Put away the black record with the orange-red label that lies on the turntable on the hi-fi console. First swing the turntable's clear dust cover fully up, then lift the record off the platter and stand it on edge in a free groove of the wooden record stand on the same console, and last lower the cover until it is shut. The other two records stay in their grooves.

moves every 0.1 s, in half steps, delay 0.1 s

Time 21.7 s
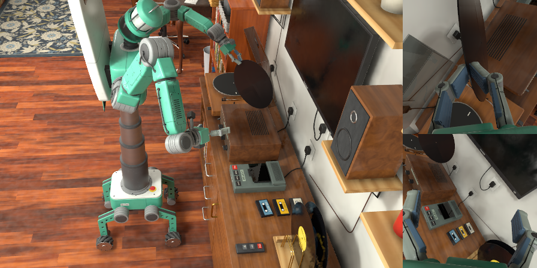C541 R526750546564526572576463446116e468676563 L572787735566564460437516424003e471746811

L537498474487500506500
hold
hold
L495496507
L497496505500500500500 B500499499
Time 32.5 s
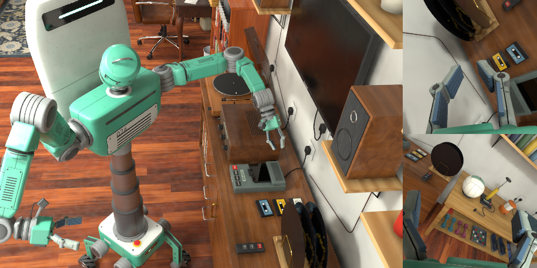C541 R422750422596526512521463410116e389676472 L596785563535577447417551521024e551744672

L480464570522510469500
L480462570522512471500
L481464563519510475500
L485472551515508480500
L491480532510506486500
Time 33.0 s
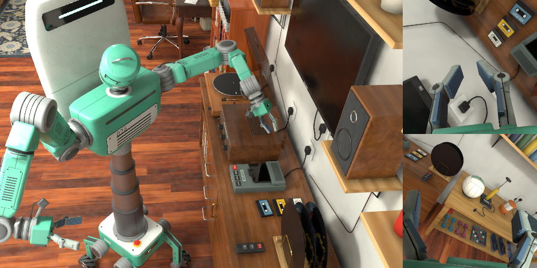C541 R422750422596526512521463410116e390676472 L591777581551575457436566539024e544743686

L496490515505502493500
hold
L498498500
hold
hold
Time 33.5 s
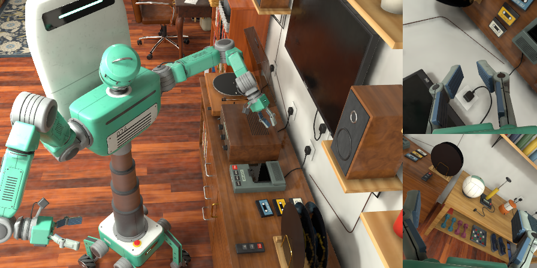C541 R422750422596526512521463410116e390677472 L590774585555573459441568543024e542743689

hold
L498498498
hold
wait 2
B500501501
B497507509
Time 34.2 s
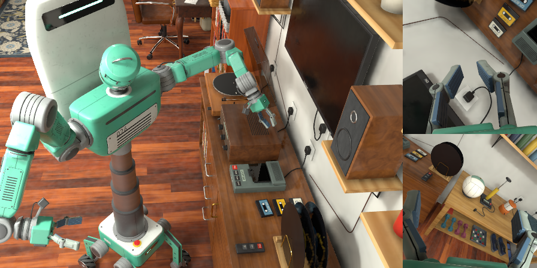C541 R422750422596526512521463410116e390676472 L590775584555573459441568543024e542743689

B492518524
L499498508 B485531541
B480542555
B476549564
B475551569
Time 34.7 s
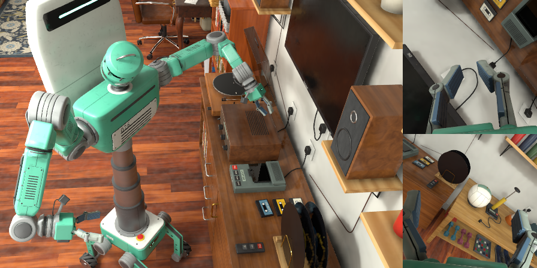C541 R440752433594525523531464412116e404676483 L590774612559573466437568537024e531744714

B476549567
B478543561
B482533549
B488521533
B495510517
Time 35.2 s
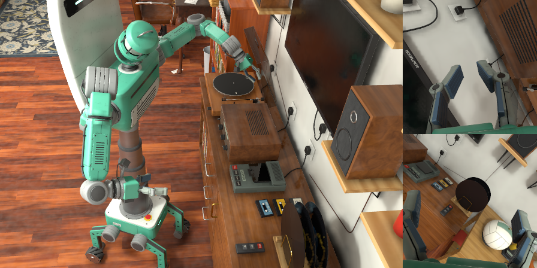C541 R478749474586527542550463422116e430677507 L583775682565573478430568521024e503743762

B500508512
B504518522
B507535539
B510549553
B511559563
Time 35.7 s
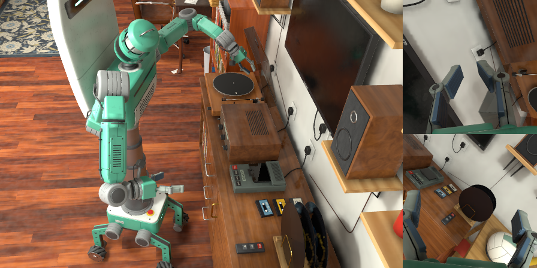C541 R491753479583525551556464426116e443677516 L578773696567573487429568517024e493743776

B511563569
B510560569
B509551562
B507540551
B505527536
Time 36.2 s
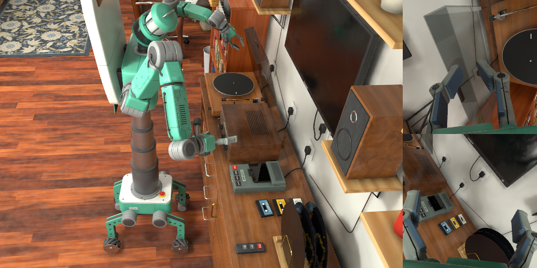C541 R536749538568527568573462442116e478676556 L569776769568573501427568497024e465744819

B502512519
hold
hold
hold
hold
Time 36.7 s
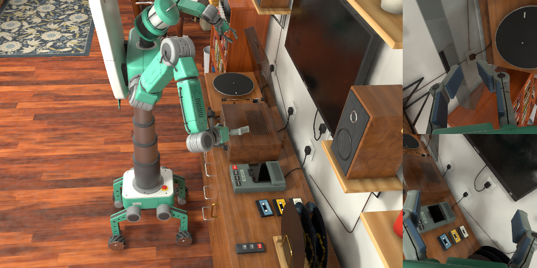C541 R545751547564526573576463447116e487678561 L562774780568573506427568494024e458742826

hold
hold
hold
hold
hold
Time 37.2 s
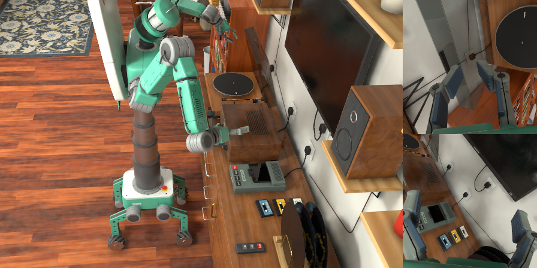C541 R544750549563526573576463447116e487676565 L562775782568573506427568493024e456743828

hold
L527494508501500504500 B500500500
L562492521499500510500
L588492534498500516500
L599494538498500516500
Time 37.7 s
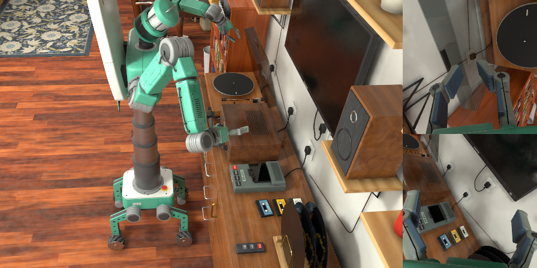C541 R544750548564526573576463447116e487676565 L568774784565575506425566493024e461742826

L599496538500500516500
L592502533500500514500
L572520522499500508500
L550538513e549518475
R496496501 L531542508
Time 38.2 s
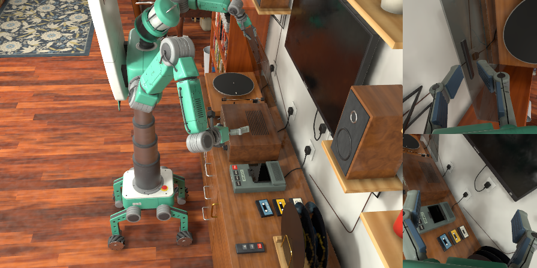C541 R545750549564526573576463447116e487676565 L592776793554584504416554492024e482736816

L521534503
L510518501
hold
hold
hold
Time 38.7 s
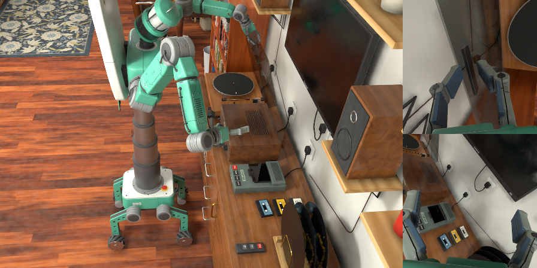C541 R545750549564526573576463447116e487676565 L598783794554584505417555492024e486740814

hold
hold
hold
L498496502
hold
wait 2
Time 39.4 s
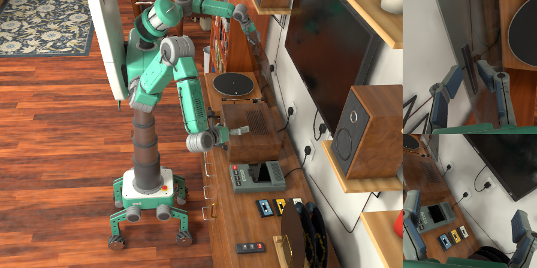C541 R545750549564526573576463447116e487676565 L598783794555584505417555492024e486740814

L496498499500500500476
hold
hold
L498496500
hold
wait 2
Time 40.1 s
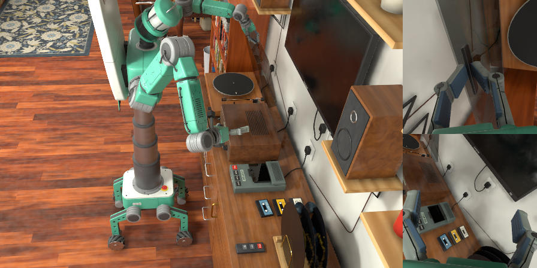C541 R545750549564526573576463447116e487676565 L598783794554584505417555492007e486740814

hold
L486500498502500498500
L463506497501500494500
L437516495503502490500
L414524494502502486500
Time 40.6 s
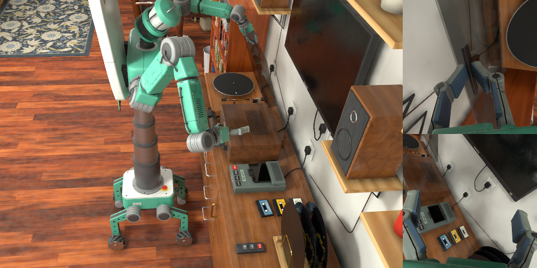C541 R545750549563526573576463447116e487676565 L594784794557582505418557492007e483740816

L404532494502502484500
L402538494501502482500
L404544496501500482500
L408550495502500484500
L411554497504500483500
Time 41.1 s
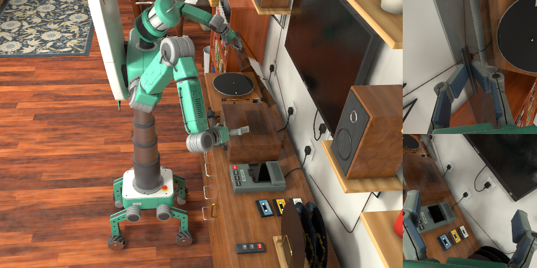C541 R545750548563526573576463447116e487676565 L570794791570571506429570493007e460747827

L415560496503500481500
L419564498503500481500
L421568499502500484500
L425574501502500484500
L431578500503500481500
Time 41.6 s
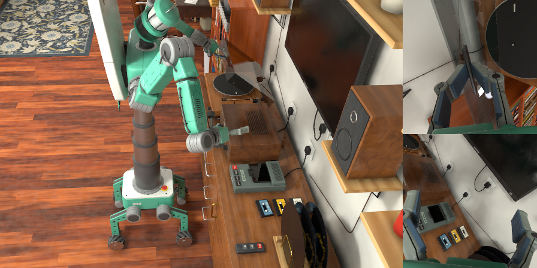C541 R545750548563526573576463447116e487676565 L550810789581558507442581495007e439755831

L434582502503500481500
L440586503504500483500
L446590504502498484500
L450592505504498483500
L456596504503498481500
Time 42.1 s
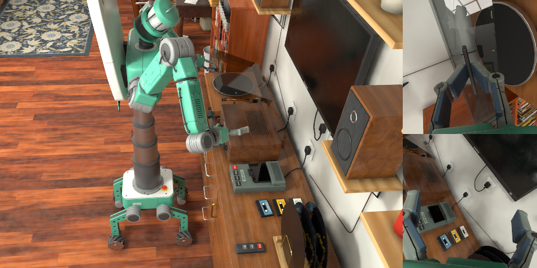C541 R544750548564526573576463447116e487676565 L535832788590543508457590496007e434759831

L460598506503498481500e563548491
L469596507504500483500e567556486
L475594508502500486500
L481578509502498486500
L487562508503498490500
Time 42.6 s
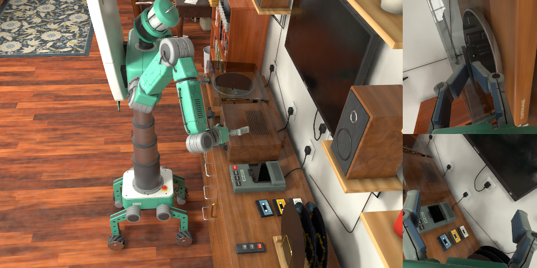C541 R544750548564526573576463447116e487676565 L526855787596528507472596498007e450770828

L491540509501498494500
L495518509
hold
hold
hold
L497504508500498502535
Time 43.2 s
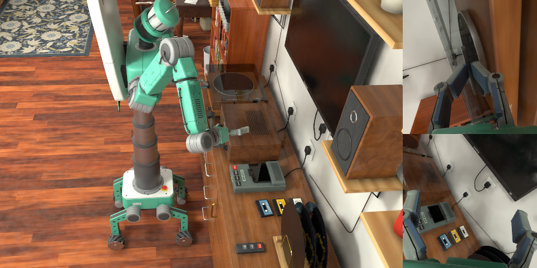C541 R544750548564526573576463447116e487676565 L525862787597523508477597498007e457778825

hold
hold
hold
hold
hold
L490494499
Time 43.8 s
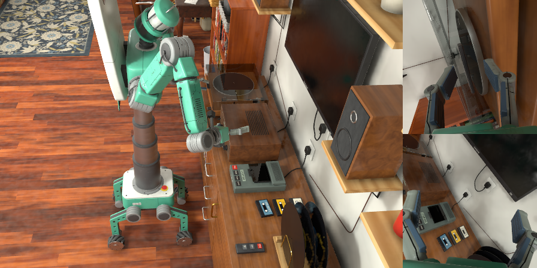C541 R545750549563526573576463447116e487677565 L525863788597524508476597498043e457778825

L476488500
L455480496500500502500
L437472495499500506500
L428462494500500514500
L428454494499500522500
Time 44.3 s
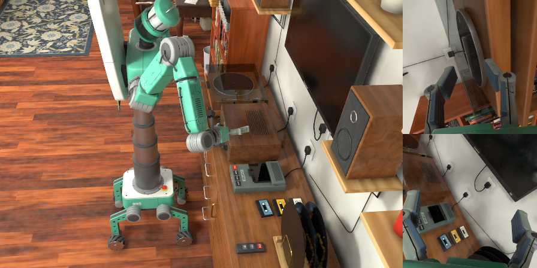C541 R545750549563526573576463447116e487676565 L515859787596527509473596498043e451775827

L439456495498500525500
L453466495497500521500
L471478496498502514500
hold
hold
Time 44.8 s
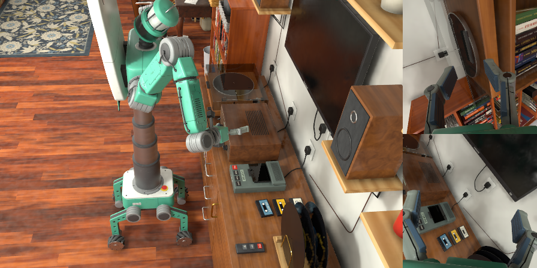C541 R544750549564526573576463447116e487677565 L503851786589544508456590496043e431762830

L500498500
hold
hold
hold
hold
